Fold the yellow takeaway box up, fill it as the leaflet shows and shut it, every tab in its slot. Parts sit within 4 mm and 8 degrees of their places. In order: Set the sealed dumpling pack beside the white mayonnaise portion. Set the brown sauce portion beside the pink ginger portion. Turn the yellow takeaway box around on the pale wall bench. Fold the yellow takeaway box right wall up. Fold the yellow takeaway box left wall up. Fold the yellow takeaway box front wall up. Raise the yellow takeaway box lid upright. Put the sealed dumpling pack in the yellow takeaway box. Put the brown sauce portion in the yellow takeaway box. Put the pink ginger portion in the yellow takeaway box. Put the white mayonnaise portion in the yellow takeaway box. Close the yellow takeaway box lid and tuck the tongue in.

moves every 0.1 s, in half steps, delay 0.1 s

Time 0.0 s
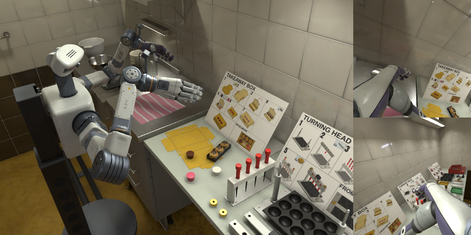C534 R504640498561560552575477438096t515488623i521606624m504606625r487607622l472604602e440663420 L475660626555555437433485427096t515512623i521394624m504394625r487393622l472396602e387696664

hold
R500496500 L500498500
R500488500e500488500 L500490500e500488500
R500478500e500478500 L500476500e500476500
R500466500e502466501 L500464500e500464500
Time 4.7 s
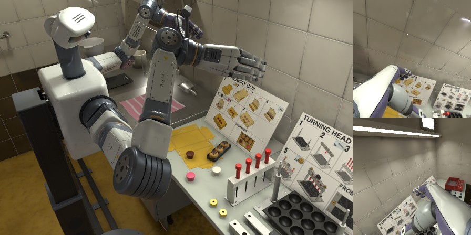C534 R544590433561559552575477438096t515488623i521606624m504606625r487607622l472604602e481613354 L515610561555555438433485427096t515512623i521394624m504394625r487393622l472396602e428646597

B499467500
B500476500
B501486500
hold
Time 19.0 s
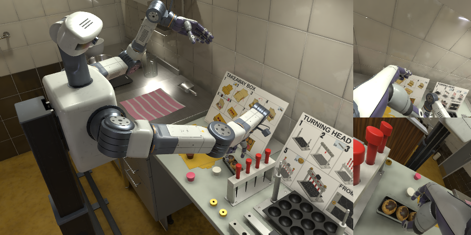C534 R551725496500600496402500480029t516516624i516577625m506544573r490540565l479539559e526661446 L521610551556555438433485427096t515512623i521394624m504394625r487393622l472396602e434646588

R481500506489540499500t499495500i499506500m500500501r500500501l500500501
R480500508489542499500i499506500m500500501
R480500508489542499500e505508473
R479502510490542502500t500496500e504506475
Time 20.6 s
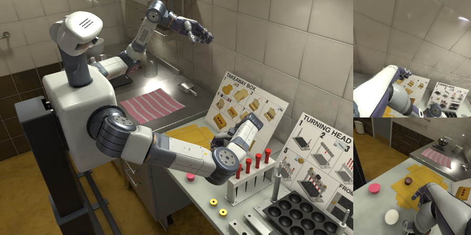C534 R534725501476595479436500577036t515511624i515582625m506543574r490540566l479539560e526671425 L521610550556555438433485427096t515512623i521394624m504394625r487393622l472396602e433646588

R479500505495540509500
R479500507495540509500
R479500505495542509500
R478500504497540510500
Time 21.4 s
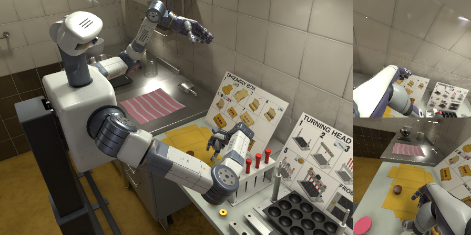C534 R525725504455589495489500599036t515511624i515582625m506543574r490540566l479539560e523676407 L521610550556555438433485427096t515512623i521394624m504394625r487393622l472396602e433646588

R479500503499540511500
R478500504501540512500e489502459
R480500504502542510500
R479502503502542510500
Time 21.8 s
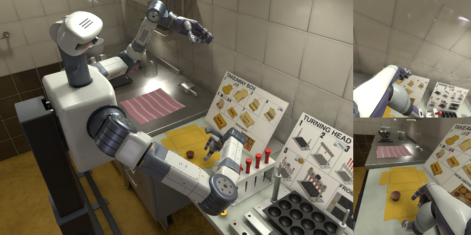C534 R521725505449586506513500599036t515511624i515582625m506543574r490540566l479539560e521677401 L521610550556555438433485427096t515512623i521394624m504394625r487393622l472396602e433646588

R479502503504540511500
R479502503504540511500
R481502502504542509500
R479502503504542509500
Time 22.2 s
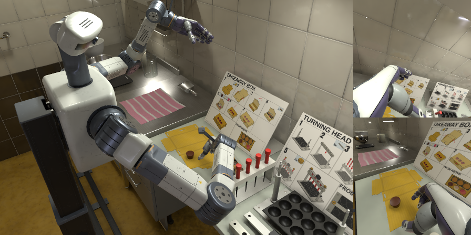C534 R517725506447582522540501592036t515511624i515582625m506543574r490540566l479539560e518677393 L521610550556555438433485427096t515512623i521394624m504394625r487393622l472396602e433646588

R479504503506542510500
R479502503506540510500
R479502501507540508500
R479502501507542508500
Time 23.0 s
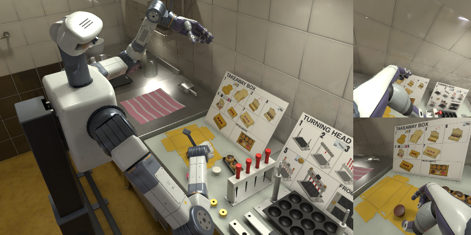C534 R509726509462573558584500555036t515511624i515582625m506543574r490540566l479539560e498694384 L521610550556555438433485427096t515512623i521394624m504394625r487393622l472396602e433646588

R484506501511542505500
R483506503509542505500
R483506503510542503500
R483506503510542503500
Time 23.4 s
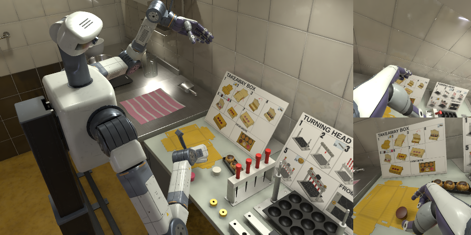C534 R506726509478567571596501529036t515511624i515582625m506543574r490540566l479539560e478706387 L521610550556555438433485427096t515512623i521394624m504394625r487393622l472396602e433646588

R481512502511540501500
R478520504511538501500e374534537
R479522505507530499500e401522533
Re443510520
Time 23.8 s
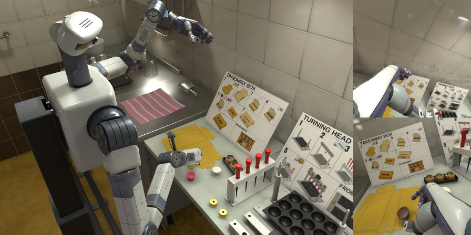C534 R503729510496562578600501505036t515511624i515582625m506543574r490540566l479539560e455713393 L521610550556555438433485427096t515512623i521394624m504394625r487393622l472396602e433646588

hold
R500500500
hold
R499502502
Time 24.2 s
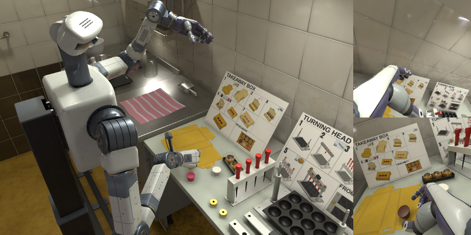C534 R503730510498562579600500503036t515511624i515582625m506543574r490540566l479539560e452713394 L521610550556555438433485427096t515512623i521394624m504394625r487393622l472396602e433646588

R500514513
R503528526
R503534533
R502530532
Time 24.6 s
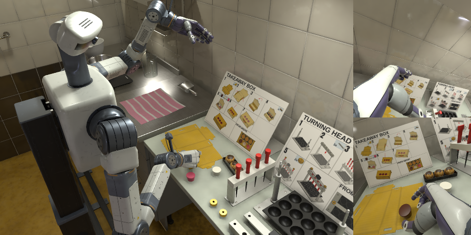C534 R503734514498562579600500503036t515511624i515582625m506543574r490540566l479539560e452714398 L521610550556555438433485427096t515512623i521394624m504394625r487393622l472396602e433646588

R500524527
R498518521
hold
R500502504
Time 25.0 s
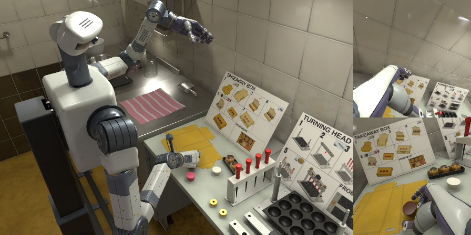C534 R503737518498562579600500503036t515511624i515582625m506543574r490540566l479539560e451715401 L521610550556555438433485427096t515512623i521394624m504394625r487393622l472396602e433646588

hold
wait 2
Rt500513500i500488500
hold
Rt500512500i500488500
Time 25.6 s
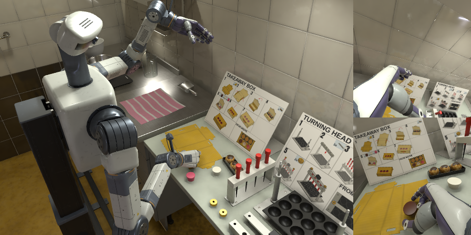C534 R503737519498562579600500503028t515517624i515577626m506543574r490540566l479539560e451715402 L521610550556555438433485427096t515512623i521394624m504394625r487393622l472396602e433646588

Rt500501500i500497500
Rt501504499i501494499m500500498r500500498l500501498
Rt501505499i501493499m500500497r500500497l501500497
R500494500t501508499i501492499m500500497l501500497e507500499
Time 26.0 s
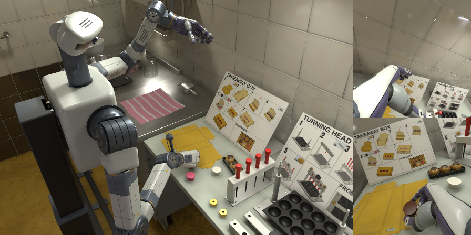C534 R503737519498562579600500503020t515522624i515571625m506543572r490540564l479539558e451715402 L521610550556555438433485427096t515512623i521394624m504394625r487393622l472396602e433646588

R500484500m500500497r500500497l501501497e510500498
R500480500t500508499m500500497r500500497l500500498e509500500
R500486500m500500497l500500498e504500500
Ri501492498m500500497r500500497l500500498
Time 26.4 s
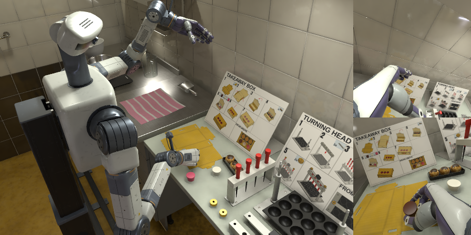C534 R503735518498562579600500503019t515523624i515571626m507543569r490540561l479539555e452715402 L521610550556555438433485427096t515512623i521394624m504394625r487393622l472396602e433646588

hold
Rm500500497r500501498l500501498
R502498496
R512488472
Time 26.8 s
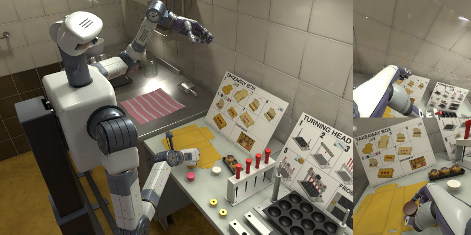C534 R503734518498562579600500503019t515522625i515570625m507543566r490541559l479540553e452715402 L521610550556555438433485427096t515512623i521394624m504394625r487393622l472396602e433646588

R523480442m500501499r499501499l500501499
R529480420
R530486414e525470414
R530492414e525464414
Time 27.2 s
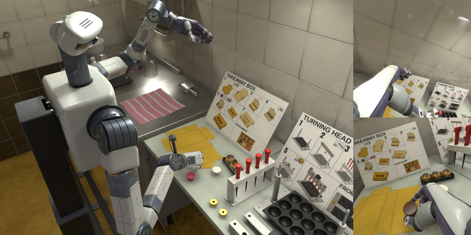C534 R508731505498562579600500503020t515522625i515570625m507544564r490542557l478541552e456711389 L521610550556555438433485427096t515512623i521394624m504394625r487393622l472396602e433646588

R532498415e523460415
R532500415e519454418
R532502415e516450419
R531506412e512446423
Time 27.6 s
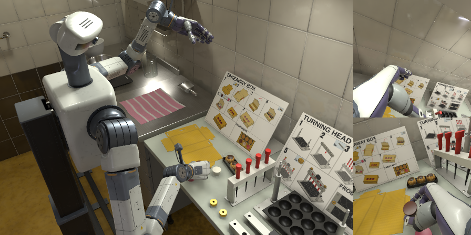C534 R514731489498562579600500503020t515522625i515570625m507544564r490542557l478541552e460703373 L521610551556555438433485427096t515512623i521394624m504394625r487393622l472396602e433646588

R530510414e509446428
R525518428e504454444
R519526445e497468465
R512528468e492486485
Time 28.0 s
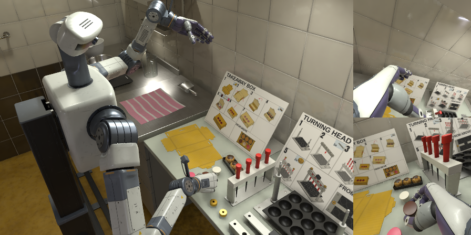C534 R519734474498562579600500503020t515522625i515570625m507544564r490542557l478541552e461694361 L521610550556555438433485427096t515512623i521394624m504394625r487393622l472396602e434646588

R505526487e492500498
R501514498500502500500
R499506502
hold
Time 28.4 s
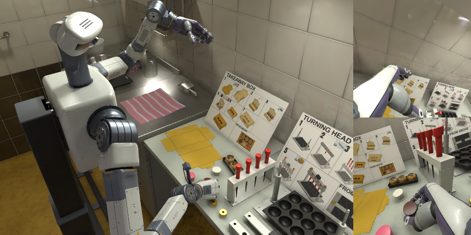C534 R520737473498562579600500502020t515522625i515570625m507544564r490542557l478541552e460694361 L521610551556555438433485427096t515512623i521394624m504394625r487393622l472396602e434646588

hold
Rt501504499i500497499
Rt499500500i500499500
Rt500498500i500502500
Rt500496500i500504500
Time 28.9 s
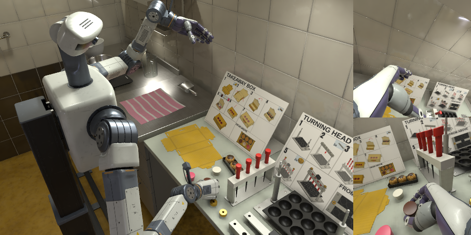C534 R520737473498562579600500502021t515522625i515571625m507544564r490542557l478541552e460694361 L521610550556555438433485427096t515512623i521394624m504394625r487393622l472396602e434646588

Rt500491500i500509500m500499503r500500502l500500502
Ri500508500m500499506r500498503l501498503
Rt500495500m500500506r500499506l501498503
Rm500500506l500499502
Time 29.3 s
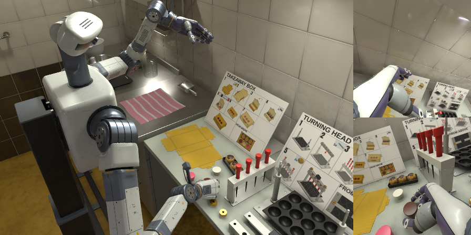C534 R520737473498562579600500502031t514514625i515579625m507543567r490541559l478541554e460694361 L521610550556555438433485427096t515512623i521394624m504394625r487393622l472396602e434646588

Rm500500504r500500504l500500502
Rm500500503l500500502
R500492500r500500502
R500476500l500500502
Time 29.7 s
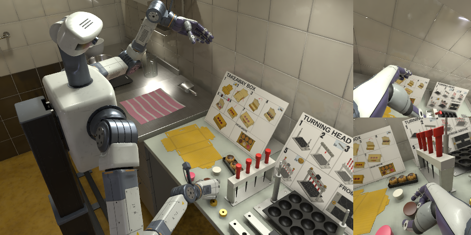C534 R520737473498562579600500502034t514513625i515580625m507543573r490540564l478540556e460694361 L521610550556555438433485427096t515512623i521394624m504394625r487393622l472396602e434646588

R500460500r500500501
R500456500l500500502
R500464500l501500501
R500480500
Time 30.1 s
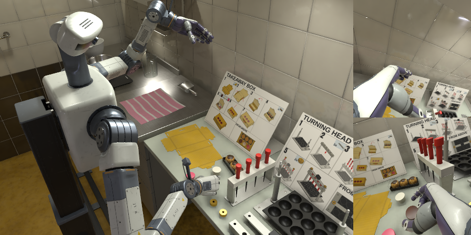C534 R520730473498562579600500502034t514513625i515580625m507544574r490540566l478539559e462692359 L521610550556555438433485427096t515512623i521394624m504394625r487393622l472396602e434646588

Rl501500501
hold
hold
Lm500501500
Li498500500m500515500r500508501l500501501
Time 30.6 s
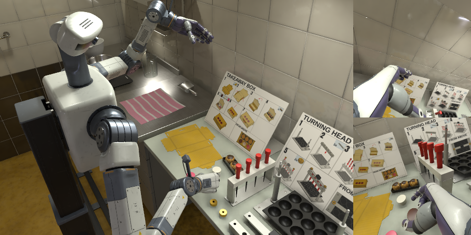C534 R520728473498562579600500502034t514513625i515580625m507544574r490540566l479539560e462691359 L521610550556555438433485427096t515512623i521394624m504394625r487393622l472396602e434646588

Li496500500m500547485r500538496l502520507
Li495500500m501555465r502563471l505552498
Lm502542453r502554450l507563471
Li498500500m502518464r502527451l505542452
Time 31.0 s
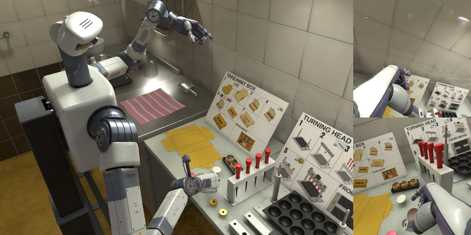C534 R520728473498562579600500502034t514513625i515580625m507544574r490540566l479539560e462691359 L521610550556555438433485427076t515512623i517395624m505446601r488447606l475434607e434646588

Lr501505473
Ll500500482
Lr501500498
Lm500500499r500500498l501500498
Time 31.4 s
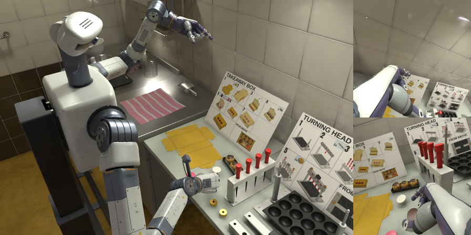C534 R520728473498562579600500502034t514513625i515580625m507544574r490540566l479539560e462691359 L521610550556555438433485427072t515512623i516395624m506456575r490460568l478462561e434646588

L500504500502502501500
L503512499505506503500l500499499
L505522498511510505500
L507532499514514507500
L508542497519520507500
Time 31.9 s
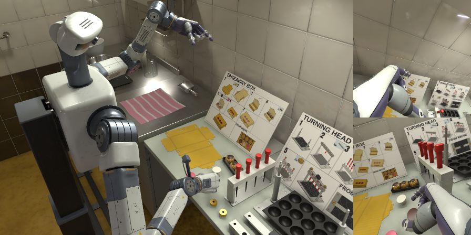C534 R520728473498562579600500502034t514513625i515580625m507544574r490540566l479539560e462691359 L522612550553558438431486429072t515512623i516395624m506456574r490460566l478461560e433646588

L510550498522524509500
L510558498526530511500
L507566499529534510500
L507574499529538510500
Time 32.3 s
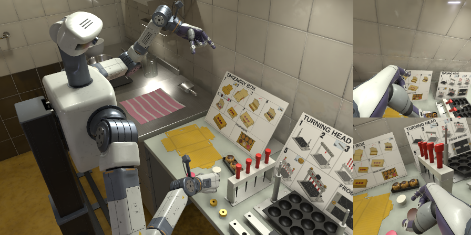C534 R520728473498562579600500502034t514513625i515580625m507544574r490540566l479539560e462691359 L523623550536572440420492441072t515512623i516395624m506456574r490460566l478461560e433649588

L504580500530544511500
L504586502531548509500
L502590501531552509500
L501594503532554507500
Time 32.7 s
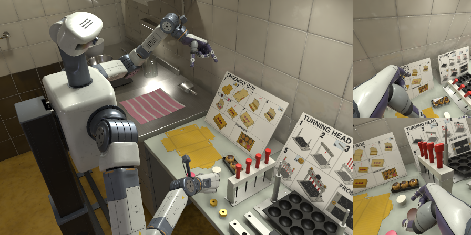C534 R520728473498562579600500502034t514513625i515580625m507544574r490540566l479539560e462691359 L523640550515585449406496466072t515512623i516395624m506456574r490460566l478461560e432653587

L498594504531558505500
L495598506528560503500
L492598507524560501500e493522496
L491596509523560498500e493520496
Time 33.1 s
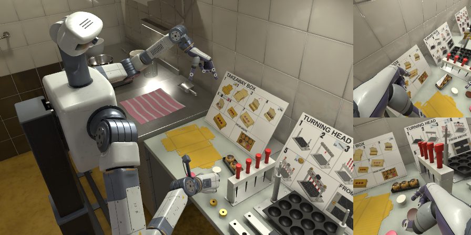C534 R520728473498562579600500502034t514513625i515580625m507544574r490540566l479539560e462691359 L522656551496593463400496499072t515512623i516395624m506456574r490460566l478461560e432656586

L490596511521562497500e493518496
L489594508519562494500e494522495
L489594508515560492500e493520496
L488588510513556491500e493520496
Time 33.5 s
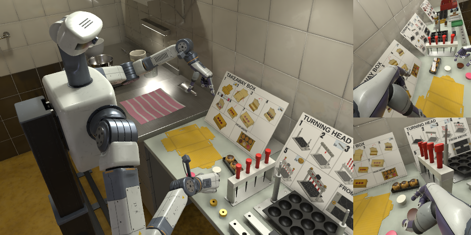C534 R520728473498562579600500502034t514513625i515580625m507544574r490540566l479539560e462691359 L520675554486597481408494539072t515512623i516395624m506456574r490460566l478461560e431660585

L487584509512554490500e491520495
L487578507508552488500e494518495
L487574507506548487500e494518495
L487568507506542487500e493516496
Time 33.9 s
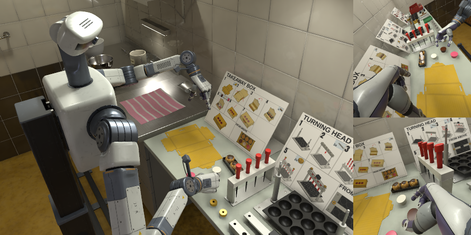C534 R520728473498562579600500502034t514513625i515580625m507544574r490540566l479539560e462691359 L517694556488599494431496572072t515512623i516395624m506456574r490460566l478461560e429665584

L488562505505538489500e493514496
L489556504503534490500e495512497
L492546503501530489500e497510496
L492538503502524492500e497510496
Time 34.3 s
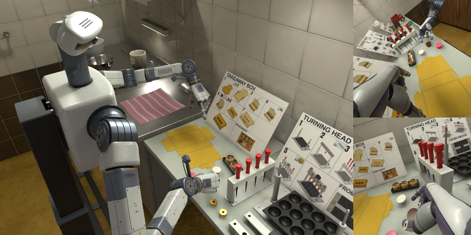C534 R520729473498562579600500502034t514513625i515580625m507544574r490540566l479539560e462691359 L515705557494600499448498586072t515512623i516395624m506456574r490460566l478461560e428667583

L494530504502518492500e496506498
L495524502501514494500
L497514501
L498506499500504500500
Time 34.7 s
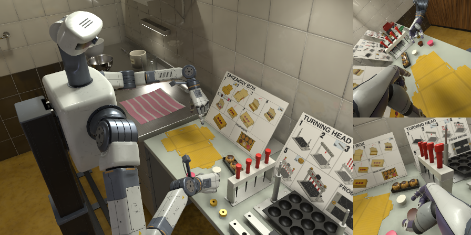C534 R520728473498562579600500502034t514513625i515580625m507544574r490540566l479539560e462691359 L514711558500600500461500592072t515512623i516395624m506456574r490460566l478461560e428668583

hold
hold
hold
L513538513t500492502i500507502
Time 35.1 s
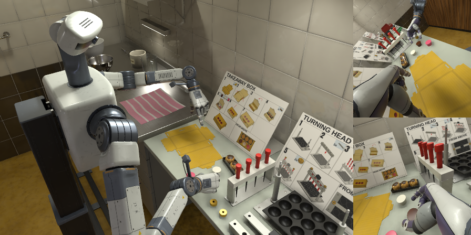C534 R520728473498562579600500502034t514513625i515580625m507544574r490540566l479539560e462691359 L514712558500600500462500593072t515512623i516395624m506456574r490460566l478461560e428668583

L526576524t500496501i500504501
L529602528t500480504i500519504m500500498r500499498l501500498
L526598524t500495500i500505500m500501500r500499500l501500500
L515566514501500498500m500500501
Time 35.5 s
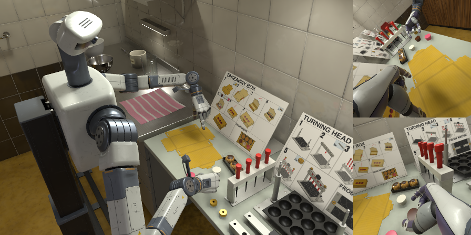C534 R520728473498562579600500502034t514513625i515580625m507544574r490540566l479539560e462691359 L518723561499600500462500593060t515505625i516402626m506456574r490460566l478461559e432671579

L506528505m500500501r500500501l500500501
Lt500491501i500510501m500500499r500500499l500500499
Lt499500500i499500500m500499500r500501500l500500501
Lt500502500m500500501l500500501
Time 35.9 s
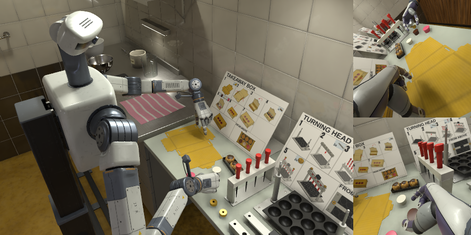C534 R520728473498562579600500502034t514513625i515580625m507544574r490540566l479539560e462691359 L520732563500600500462500593049t515497625i515410626m506457574r490459566l479461559e435674575

Lm500500501r500500501l500500501
hold
hold
hold
L500518500
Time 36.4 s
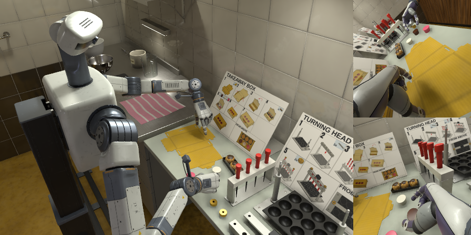C534 R520728473498562579600500502034t514513625i515580625m507544574r490540566l479539560e462691359 L520732563500600500462500593056t515502625i515405626m506457575r490460566l479461560e435674575

L502536501
L500542500
L500532500
L500522500
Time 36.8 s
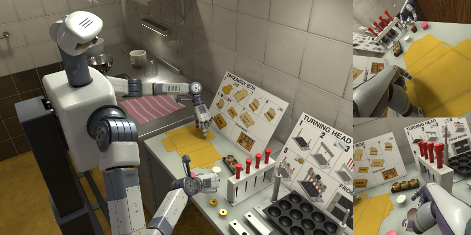C534 R520729473498562579600500502034t514513625i515580625m507544574r490540566l479539560e462691359 L520738563500600500462500593056t515502625i515405626m506457575r490460566l479461560e436676573

L500516500
L500510500
Lt500497500i501504500m500500499r500500499l500500499
Lt500491501i501510501m500500497r500500497l500500497
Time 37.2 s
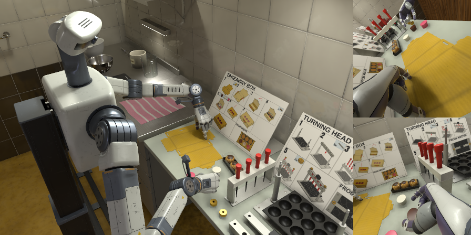C534 R520728472498562579600500502034t514513625i515580625m507544574r490540566l479539560e462691359 L520739563501600500462500593056t515502625i515406625m506457575r490460566l478461560e436676572

Lt500484501i501516501l501500497
Lt500487501i501512501m500500497r500500497
L492510503500496500500t500494501i500505501m500500497r500500497l501499497
L484512501499490502500t500499500i500498500m500500497
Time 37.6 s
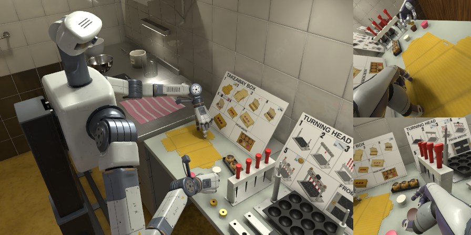C534 R520728472498562579600500502034t514513625i515580625m507544574r490540566l479539560e462691359 L520739563501600500462500593046t515496625i515413626m506456571r490460563l479461557e436676572

L475512501499486502500t500501500i500497500m500500497r500500497e460510522
L470512501499484502500t502503500i500496500r500499498l500500499
L464512500499480502500t503504500i500496500r500499500
L458512499499474502500i500497500m500500501r500499501l500500501
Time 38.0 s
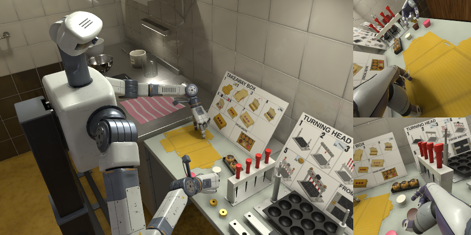C534 R520728472498562579600500502034t514513625i515580625m507544574r490540566l479539560e462691359 L516739563501600500452500588048t512496625i514409626m506456568r490459560l479460554e428678577

L455512500499470502500i501499500m500500502r500500502l500500502
L453512499499468502500t503498500i501504500l500500501
L454512497499466502500t503495500i501507500m500499498r500499498l500500498
L454512497499466502500m500500497r500500497
